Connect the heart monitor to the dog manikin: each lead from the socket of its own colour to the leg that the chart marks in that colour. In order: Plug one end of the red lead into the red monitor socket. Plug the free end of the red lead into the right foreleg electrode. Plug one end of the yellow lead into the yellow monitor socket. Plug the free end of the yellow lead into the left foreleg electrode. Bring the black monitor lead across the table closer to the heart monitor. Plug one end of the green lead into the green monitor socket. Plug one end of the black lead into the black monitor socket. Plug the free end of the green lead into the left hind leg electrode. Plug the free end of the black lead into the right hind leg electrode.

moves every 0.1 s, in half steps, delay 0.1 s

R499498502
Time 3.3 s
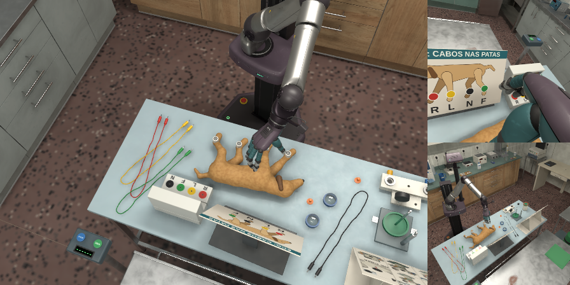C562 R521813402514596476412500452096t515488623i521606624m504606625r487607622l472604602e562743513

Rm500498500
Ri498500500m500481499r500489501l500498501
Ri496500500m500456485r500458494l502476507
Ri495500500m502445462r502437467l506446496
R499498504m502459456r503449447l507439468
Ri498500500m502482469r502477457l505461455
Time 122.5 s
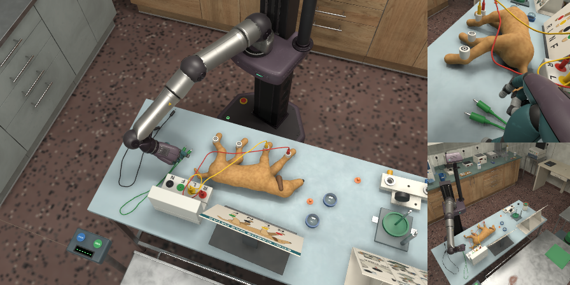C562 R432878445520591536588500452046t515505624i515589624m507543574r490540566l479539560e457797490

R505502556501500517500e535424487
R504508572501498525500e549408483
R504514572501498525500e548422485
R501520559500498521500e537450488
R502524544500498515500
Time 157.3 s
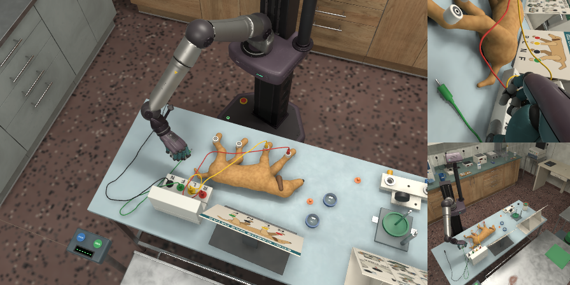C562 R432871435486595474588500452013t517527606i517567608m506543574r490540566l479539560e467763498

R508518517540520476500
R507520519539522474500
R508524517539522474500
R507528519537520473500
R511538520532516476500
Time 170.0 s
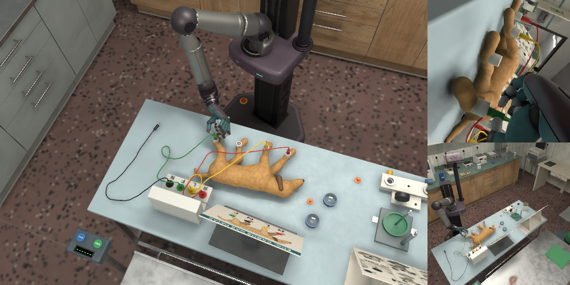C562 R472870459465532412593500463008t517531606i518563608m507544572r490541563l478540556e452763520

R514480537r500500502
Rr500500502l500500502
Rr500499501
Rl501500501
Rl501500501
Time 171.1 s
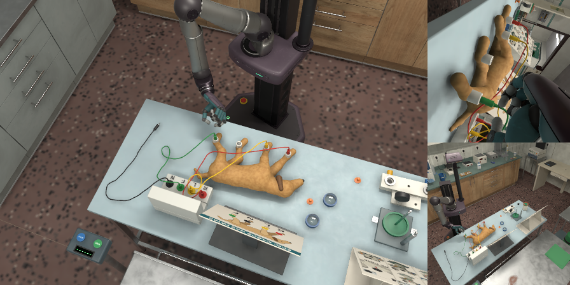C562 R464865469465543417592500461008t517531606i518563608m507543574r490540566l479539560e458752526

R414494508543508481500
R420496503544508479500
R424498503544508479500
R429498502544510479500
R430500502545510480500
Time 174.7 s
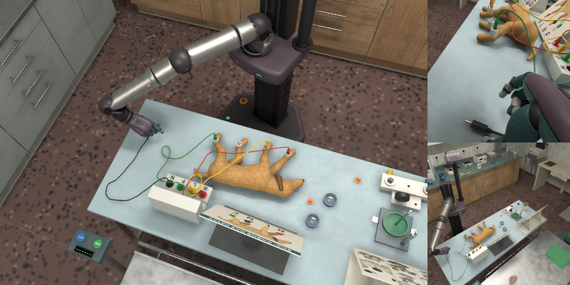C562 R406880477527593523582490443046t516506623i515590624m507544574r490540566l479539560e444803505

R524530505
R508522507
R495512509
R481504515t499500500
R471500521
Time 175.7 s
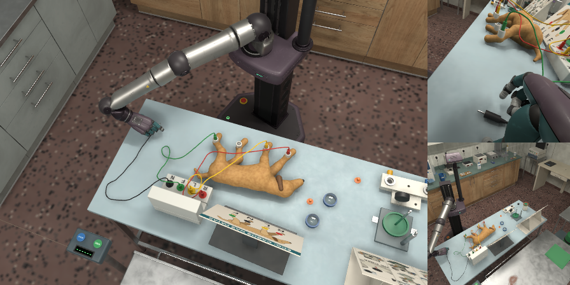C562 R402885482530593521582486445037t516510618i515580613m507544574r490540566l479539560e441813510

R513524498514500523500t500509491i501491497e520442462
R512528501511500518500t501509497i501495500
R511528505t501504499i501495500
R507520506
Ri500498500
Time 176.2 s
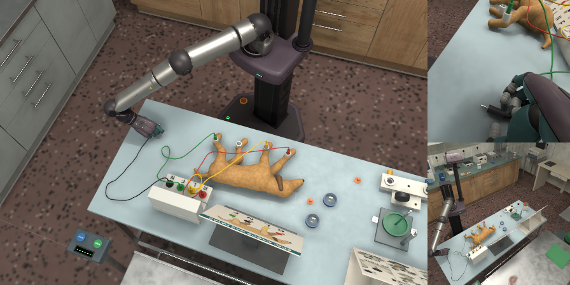C562 R404890482519594529583500444018t517523606i517569608m507544574r490540566l479539560e444806505

R503504503t500501500
Rt500503500
Rt500502500i501496499l500500499
Rt500506499i501492498m500500497r500500497l500500497
Rt500509498i502489496
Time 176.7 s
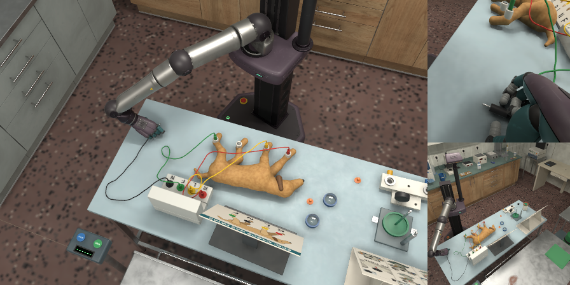C562 R404891482519594529583500445015t517525606i518566607m507544574r490540566l479540559e444806505

Rt500509498i501491497m500500497r500500497l501500497
Rt500507498i501493498m500500497r500500497l501501498
R501496502t501505499m500500497r500500497l501501498
Rt500503500i500497500m500500497r500500497l500500498
R501494502t500501501i500499501m500500497r500500497l500500498
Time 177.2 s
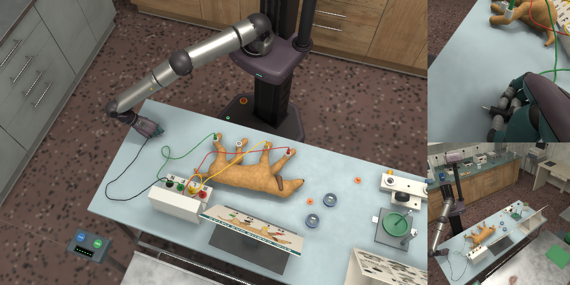C562 R404891482519594529583500445002t518533604i519557605m507544568r490540561l479540555e444806505

R502490501i500498500m500500497l500500498
R502484501t500502500i501495499m500500497r500501498l500501498
R502474501
R502466501t500503499m500501498l500501499
R502458501i501495498r499501499l500501499
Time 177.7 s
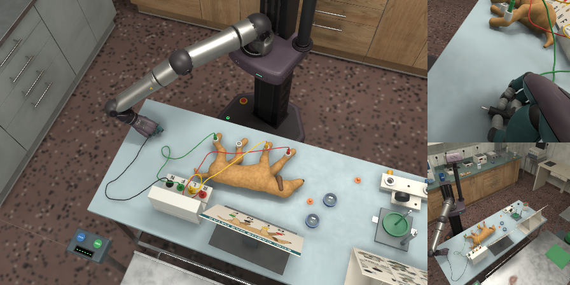C562 R404889482519594529583500445001t518534606i519557607m507544564r491541558l479541552e444803505

R503458503
R501466502r499501499
hold
R502492501
Rr500502499
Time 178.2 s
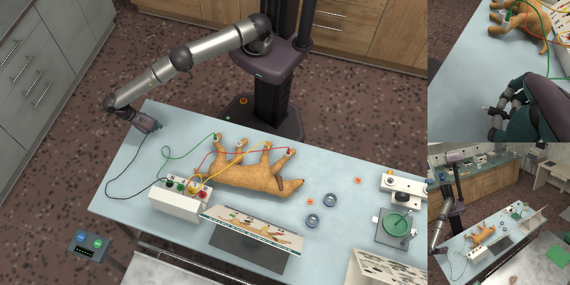C562 R404883483519594529583500445002t518534606i519557607m507545563r490542556l478542551e445799505

hold
hold
R516462501498502501500t500506497i501493496
R532426497494504505500t500507497i501491495
R556392494489508509500t500508496i501490494
R577382487484510512500t500510495i502488493
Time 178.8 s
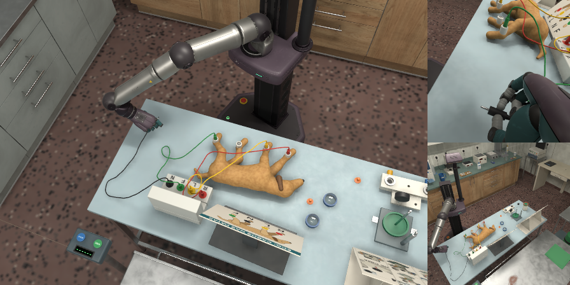C562 R407874482518595526582500443001t518534606i519556607m507545563r490543556l478542551e449787503

R591386481479514515500t500509496i502489494e590324506
R602392474474516517500
R606402465472520523500i500490494
R611412456470522524500t501510495i502489493
R611426449469522528500t501512494i503487491
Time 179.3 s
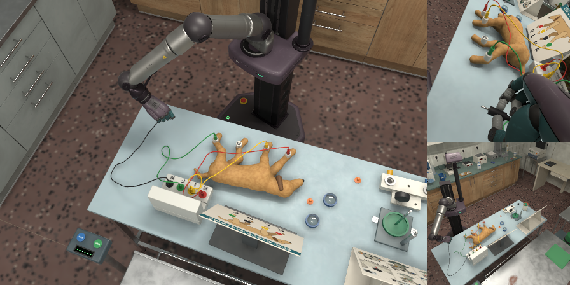C562 R426853475506599508575501434001t518534606i519556608m507545563r490543556l478542551e470753505

R608440446468524530500t500508496i502491493m500501499
R603452449468524532500
R598462452470524533500
R593470454470524533500i502490494
R590478458471524535500
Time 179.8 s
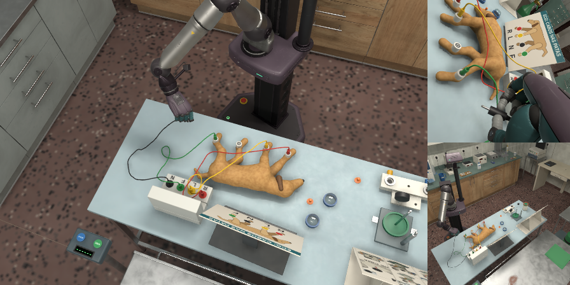C562 R445844463484598487563500422002t518534606i519556608m507546562r490543556l478542551e493734516

R588484463473524536500t500509496i502489493
R584488469475524536500t501511495i503488492
R578494477477522535500t501513494i502486490
R568498482480520532500t501512494i499487491
R562502487483518530500t501513494i503487491
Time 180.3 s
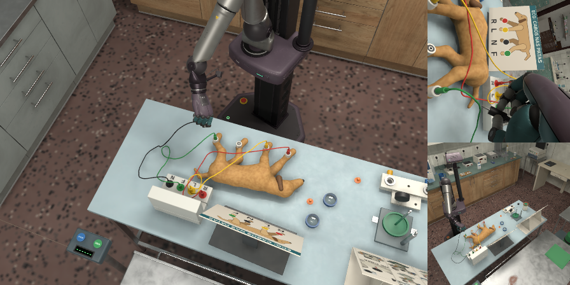C562 R461841456458587475550499413001t518534606i519555608m507546562r490543556l478542551e506726528

R557504490486516527500t501508497i502491494l500500499
R554506493488516526500e545496497
R552508494488516526500e554500480
R552510494488516528500t500508496e562506468
R554512495487518530500t501509496i501490493
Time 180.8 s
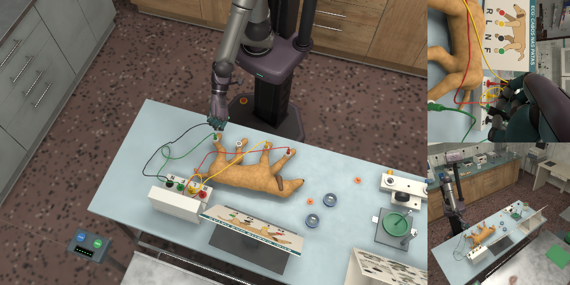C562 R471842453441576473540499409001t518534607i520555608m507546562r490543556l478542550e515725528

R553516497488518532500
R559522497487522536500t501511495i501489492l500500501
R565530498488524540500t501508496i500491493
R569538499489526545500t501509496i501490493
R568548501488526547500t501512495i503488492
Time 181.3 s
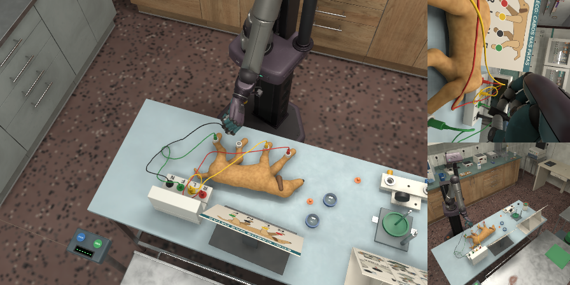C562 R483847452421557478527500404001t518534607i519555607m507546562r490543556l478542551e534732514

R566564501490524547500t501514493i503486490
R560580503492522541500t501516492i503485489
R544586507493516529500t502517490i504483487
R527578508t502518490
R510552507
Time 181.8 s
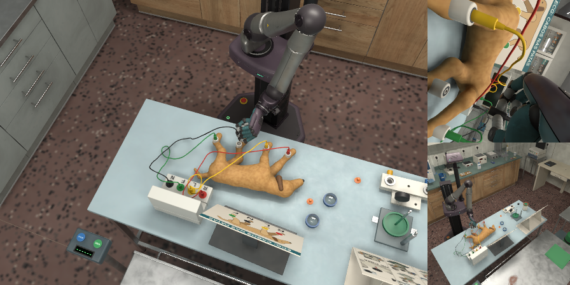C562 R494860452407535487514500401001t518534606i519555607m507546562r490543556l478542551e561755496

hold
Rt501515492i503484489l501500500
Rt501511495i503488492r500500499l501500499
Rt500507497i502491494
hold
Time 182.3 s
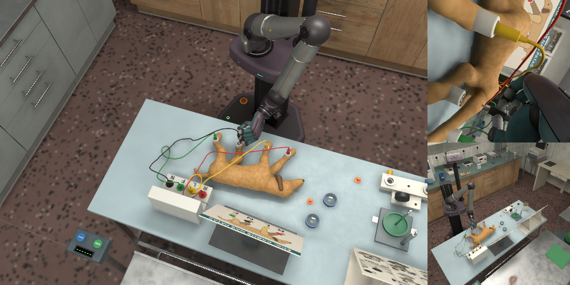C562 R494864452407534487514500401001t518534607i519555607m507546562r490543555l478542550e562759493

hold
Ri500490493l500500501
hold
hold
R496506501503500490500
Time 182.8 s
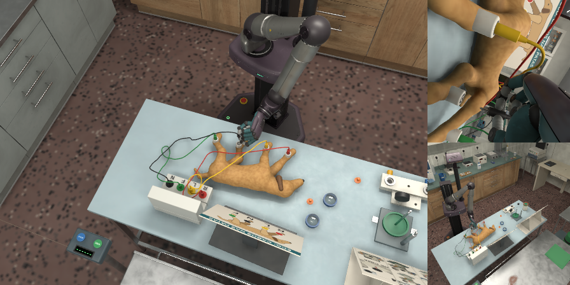C562 R494864452407534487514500401002t517534607i522555607m507546562r490543555l478542551e562759493

R494514498506500481500
R490520497506500473500t502508496r500500501
R490524497506500473500
R492524500504500478500
R496522501
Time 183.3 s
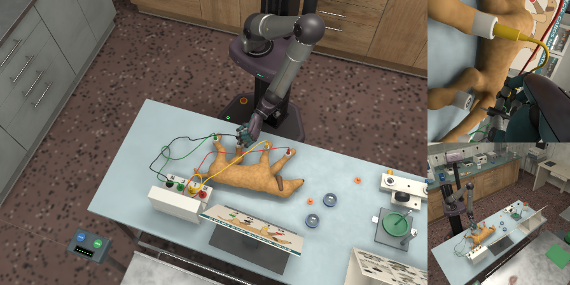C562 R493868452413548488514501401002t518534607i522555607m507546562r490543556l478542551e556756492

hold
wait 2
R499500502
hold
hold
R501498502493500508500
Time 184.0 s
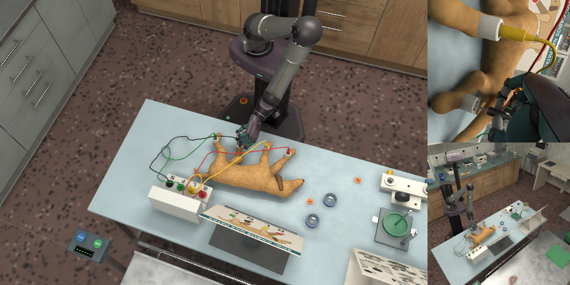C562 R493870451414550489514501401002t518534607i522555607m507546562r490543556l478542551e555756491

R501498502489500517500
R503498503485500523500t503509496
R503498503482500526500
R503498505482500526500
R503498505481500528500
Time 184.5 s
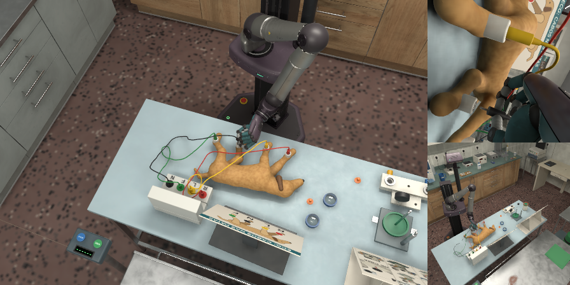C562 R493869451408537485514494401002t518533607i522555607m507546562r490543556l478542551e563766488

R503498505482500526500
R503498505482500526500
R503500505482500526500
R503500503484500527500
R501502502488500519500
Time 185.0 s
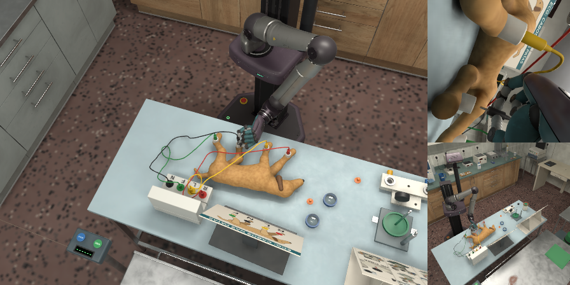C562 R493868452403517481516485402002t518533607i522555607m507546562r490543556l478542551e571779487

R501504502
R499504502
hold
hold
hold
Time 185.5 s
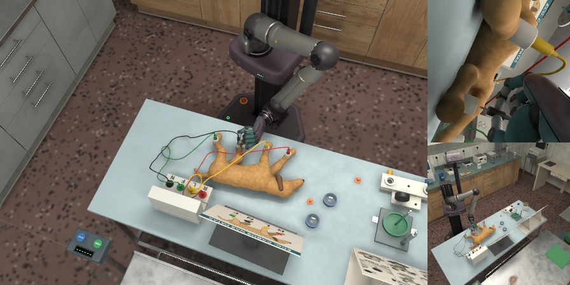C562 R494869452403512481517483403002t518533607i522555607m507546562r490543556l478542551e573783486

R494500500499500504500
R492500500500500506500
R492502500
R494502500
R498506501e508514502
R498508501e504512499
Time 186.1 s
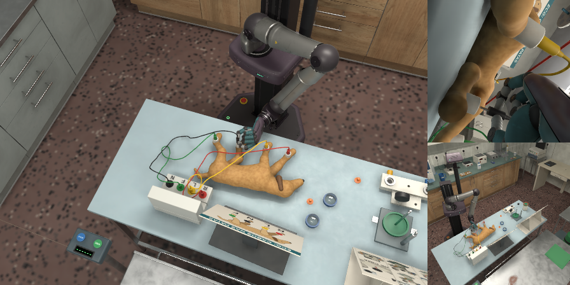C562 R493869451402509481517483403002t518533607i522555607m507546562r490543556l478542551e573786485

R499510502e506514500
R499508502
R499506502
hold
Rt503511495i499489492
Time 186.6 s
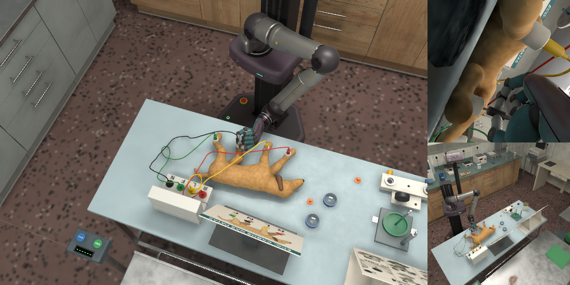C562 R492871451402509481517483403002t518534607i522555607m507546562r490543556l478542551e574787485

Rt504513493i500487490
Rt504515492i500486489
Rt504517491i502484488
Rt503514493i503487490
Rt502516492i503485489
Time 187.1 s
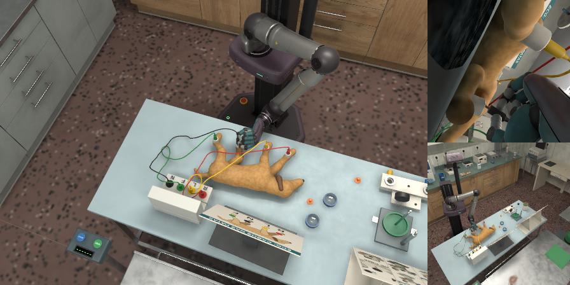C562 R493871451402509481517484403001t520534606i519555607m507546562r490543556l478542551e574788485

Rt502515493i503486490
Rt501510496i502490493r500501499l500500499
R499500502t501508497i502491494r500500499
R499506502499500498500
R499514504501498496500t501510496i501488491l501500500
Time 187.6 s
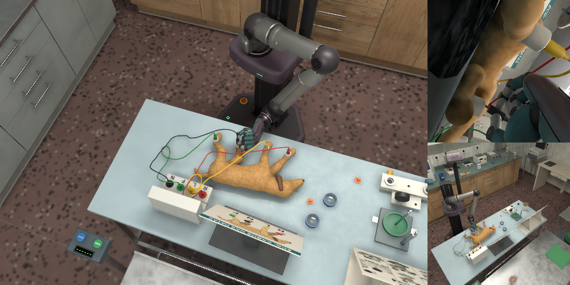C562 R493871451402510481517483403002t520534607i519556608m507546562r490543555l477542550e574788485

R499520504500498494500t501508497i502490493
R499522504502498494500t500509496
R499522504t500510495i502486490
R501520504t499514492i497489494
Rt500512493i499492496
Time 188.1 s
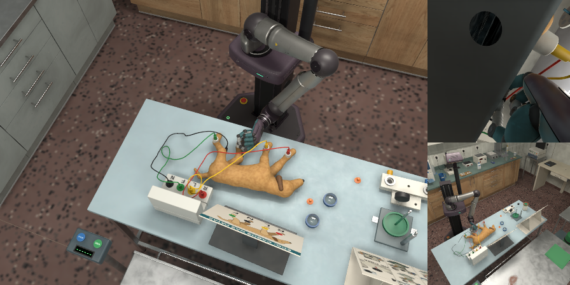C562 R493876452403513480518483403000t519539604i520550604m507546562r490543555l478542550e573791484

R499506502t498501502i499501504m499498512r500497511l501497509
Rt498502502
Rt499503501
Rt501504498i501496498r500500502
Rt502512492i502488492m500500498r500501498l500501498
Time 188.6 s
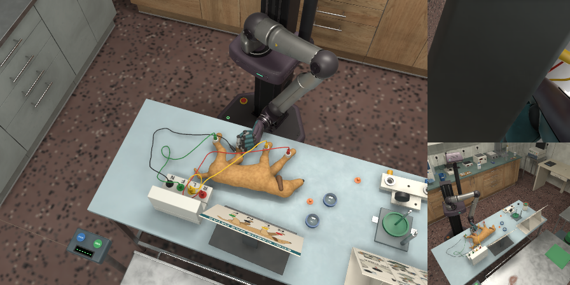C562 R493877452403513480518483403000t517540607i519552608m506543574r490540566l479539559e573792484

Rt503518487i504483487m500500497r500500497
Rt503516489i503485489r500500497l501500497
Rt502512493i502489493m500500497r500500497l501501498
Rt502509495i502492495m500500497r500500497l501501498
Rt502511494i502491494m500500497r500500497l500500498
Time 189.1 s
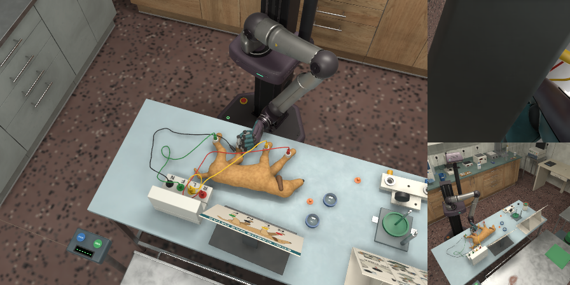C562 R493877452403513480518483403000t517541606i519550607m506543569r490541561l479540555e573792484

Rt502513492i502489492m500500497r500500497l500500498
Rt503514491i503487491m500500497l500500498
Rt503516489i503486489m500500497r500501497l500501498
Rt503515490i503486490m500500497l500501498
Rt502513492i502489492m500501498
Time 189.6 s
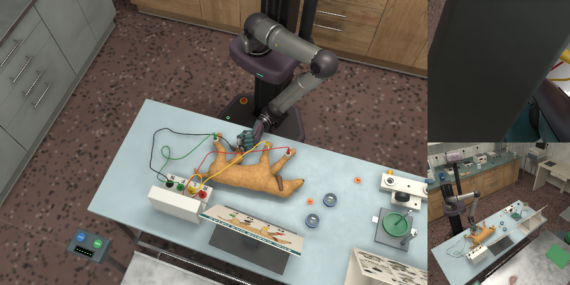C562 R493877452403513480518483403000t517541606i519550607m506543565r490541557l479541552e573792484

Rt503514491i503487491m500501498r499501499l500501499
Rt503516489i503486489m500501499
Rt503518488i503484488r499501499
Rt504519487i504483487r500501499
hold
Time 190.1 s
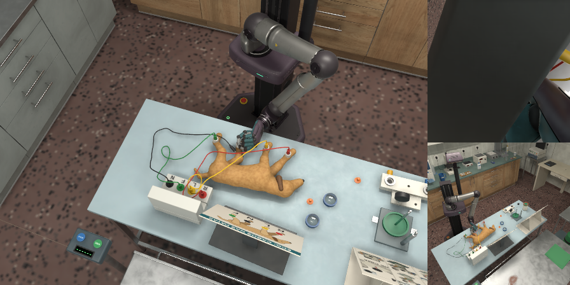C562 R493877452403513480518483403000t517541606i520550607m506545563r490542556l478542551e573792484

R499488502501502496500
R499472502502502492500r500501500
R498458501505504483500
R496454501508506473500
R496456501511510464500
R495460503512510458500
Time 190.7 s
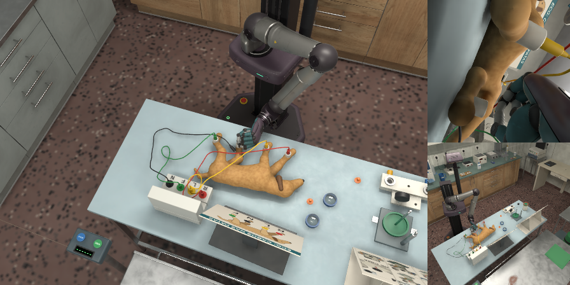C562 R492871451404523483514485402000t517541606i519550607m506545563r490543556l478542551e569776486

R495462503513512456500t503515490i503487490m500500501r500500501l500499501
R493464504511512455500t502504496i501498496m500500504r500498504l501498503
R491466503511512455500t501492501i499511500m500499509r500498507l500499505
R488468505509512455500t500488501i498515501m500499506r500498508l501498506
R488468507507514454500t500489501m500500503
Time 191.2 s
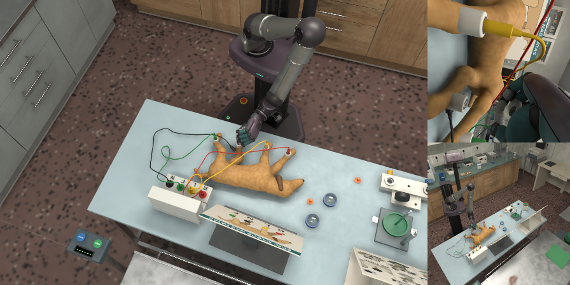C562 R492865452414551493502491400000t518538606i519556606m506544569r490541561l478540555e553752494

R485470510507514454500t500493500m500500502r500499503l501499503
R482472511505514454500t500497500m500500504l500500502
R479476515505514454500r500500501
R477486516503516455500
R477498516503516455500
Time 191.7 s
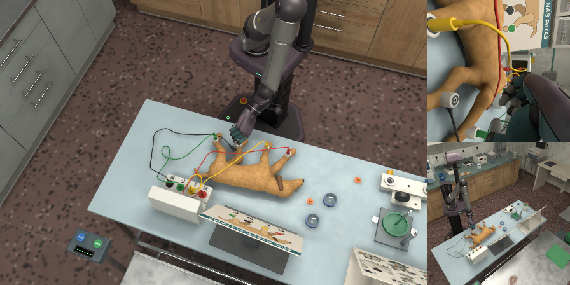C562 R489861454435575504490496401011t518529607i518566608m506543574r490540566l479539559e537737505

R480506513502514463500
hold
R494502505
hold
hold
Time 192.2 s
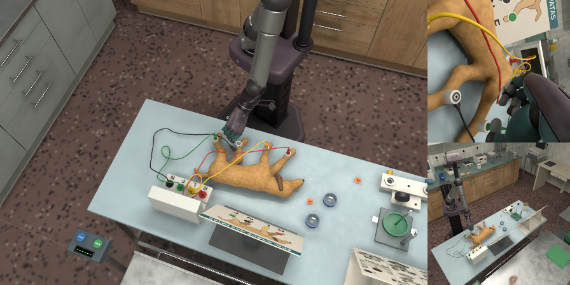C562 R487862456450586509483500401011t518529607i518566608m506544574r490540566l479539560e530734508

R499500504499502498500
R503510503490508491500
R507520504482516482500
R511526505474520476500
R510528507471522473500
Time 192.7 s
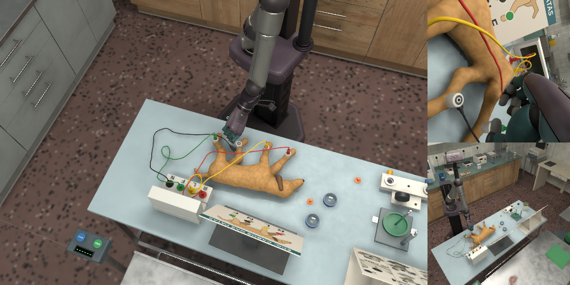C562 R488865456457590506476495403011t518529607i518566608m506544574r490540566l479539560e527735506

R508526507467522471500
R507528506467522471500
R505530506464520473500
R505532504464518475500
R503536503467516478500
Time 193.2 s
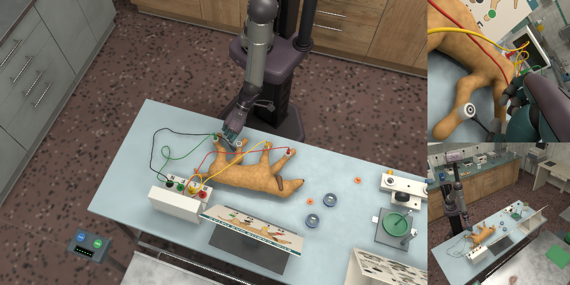C562 R490871456474596489460479411011t518529607i518566608m506544574r490540566l479539560e516739498

R502538501472512481500
R500530500481508488500
hold
hold
hold
